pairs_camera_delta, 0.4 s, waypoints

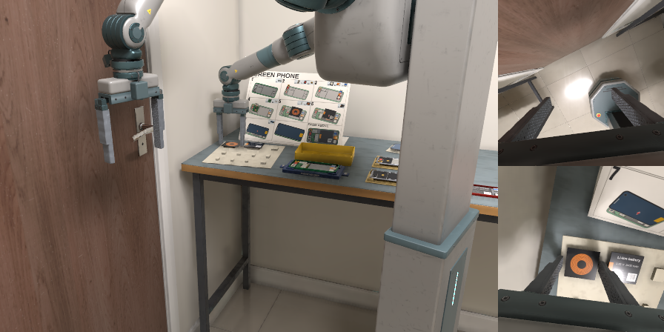R -68 -95 1777, 0 94 33, 96 9 -25, 76. L -260 -37 1040, 1 94 34, 63 -26 73, 128. Base. Camera 534, 0 -94 -34

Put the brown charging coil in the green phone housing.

R: position x=+1 y=+1 z=+0 rotation rx=+0.4 ry=+0.0 rz=-0.1 grip=-12 | L: position x=+0 y=+0 z=+0 | base forward=+0 left=+0 turn_left=+0.0
